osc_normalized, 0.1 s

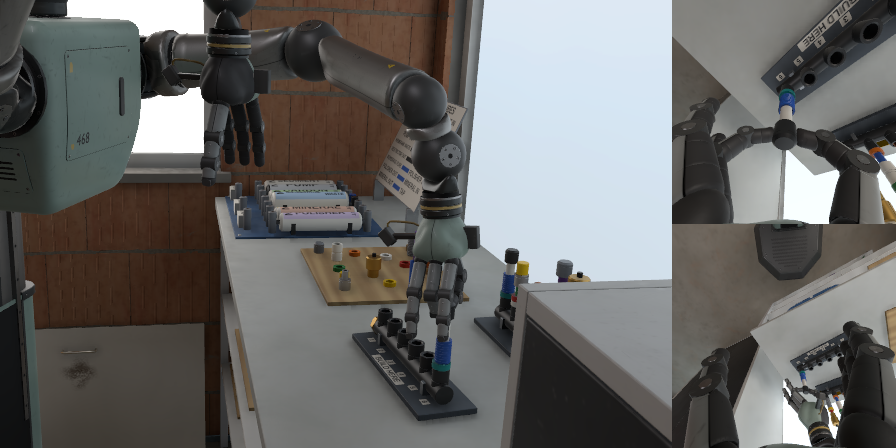R 361 -67 361, 0 0 -100, 0 100 0, 126, tips 0 -75 145, 23 74 147, 0 74 147, -23 74 147. L 675 -8 152, 13 -8 -99, 29 96 -4, 18, tips 0 20 128, 23 -78 145, 0 -16 130, -23 -78 145. Base. Camera 711 -1074 573, -18 95 -27, 98 20 4

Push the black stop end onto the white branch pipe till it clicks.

[0.000, 0.000, 0.000, 0.000, 0.000, 0.000, -1.00, 0.000, 0.000, 0.000, 0.000, 0.000, 0.000, 0.000, 0.000, 0.000, 0.000, 0.000, 0.000, 0.000, 0.000, 0.000, 0.000, 0.000, 0.000, 0.70, 0.000, 0.000, 0.000, 0.000, 0.000, 0.000, 0.000, 0.000, 0.000, 0.000, 0.000, 0.000, 0.000, 0.000, 0.000]
